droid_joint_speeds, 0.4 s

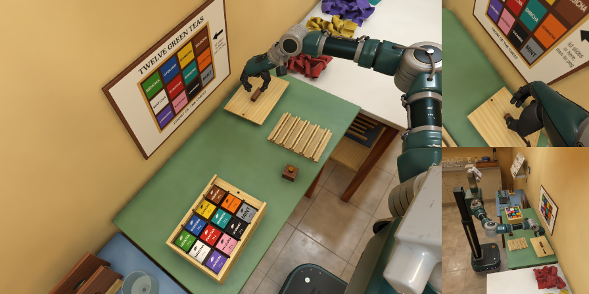R joints 101 74 -106 82 105 -49 -18, 582 -423 118, 0 1 -100, 94 34 0, 28, tips 15 25 124, 23 68 125, 6 68 125, -10 40 66, -21 39 60. Torso joints 626. Base. Camera 220 189 887, 36 -39 -85, -82 -57 -9

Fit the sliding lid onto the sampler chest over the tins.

[-0.22, -0.10, -0.07, -0.26, -0.28, 0.32, 0.57, 0.71, 0.000, 0.000, 0.000, 0.000, 0.000, 0.000, 0.000, 0.000, 0.000, 0.000, 0.000, 0.000, 0.000, 0.000, 0.000, 0.000, 0.000, 0.000, 0.000]
